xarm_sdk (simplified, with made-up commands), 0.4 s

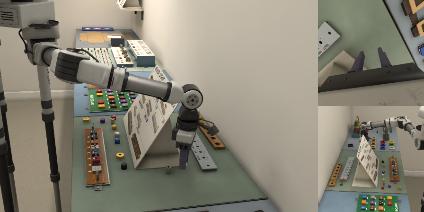R 853 -147 87, -1 -5 -100, 7 -100 5, 40. Base. Camera 1043 -1067 670, -27 88 -39, 95 31 4
arm.set_servo_cartesian([852.7, -147.3, 87.1, 177.0, 0.7, 4.2])
arm.set_gripper_position(307)
base.move(0.0, 0.0, 0.0)

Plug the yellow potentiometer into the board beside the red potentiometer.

arm.set_servo_cartesian([926.8, -61.5, 86.2, 175.4, 0.5, 34.7])
base.move(0.2, 0.0, 0.0)
